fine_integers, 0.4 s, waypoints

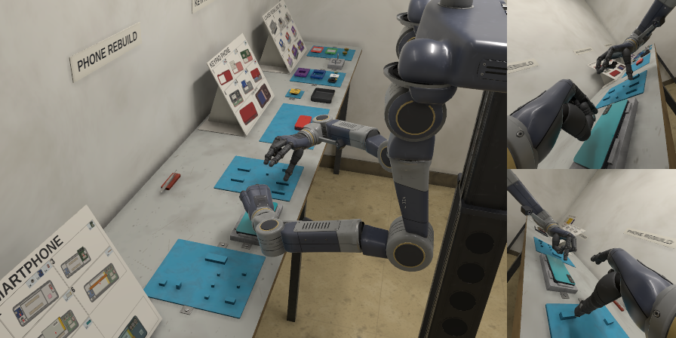R 411 -169 91, 34 65 -68, 32 61 73, 96, tips 15 -12 123, 24 104 125, 7 106 125, -10 40 66, -21 39 59. L 426 -6 68, 34 -64 -69, -33 61 -72, 0, tips 21 -44 80, 17 -47 124, 6 -43 74, -10 -40 66, -22 -39 60. Base. Camera 120 1131 849, 24 -84 -49, -96 -28 2
41125,-16882,9131,6532,26427,11444,9600,1472,-1206,12301,2371,10439,12477,666,10622,12531,-983,4000,6624,-2141,3919,5930,42641,-633,6750,-6587,26498,-11256,0,2097,-4368,8036,1740,-4654,12410,593,-4340,7443,-1004,-4001,6588,-2246,-3853,5955,0,0,0

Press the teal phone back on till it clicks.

41106,-16880,9128,6522,26415,11444,9600,1487,-1218,12327,2372,10635,12439,665,10637,12529,-989,4023,6550,-2094,3897,5874,42502,546,8156,-6581,26493,-11264,0,2098,-4385,8000,1682,-4745,12475,589,-4311,7443,-1014,-4010,6657,-2245,-3854,5947,-14,9,1
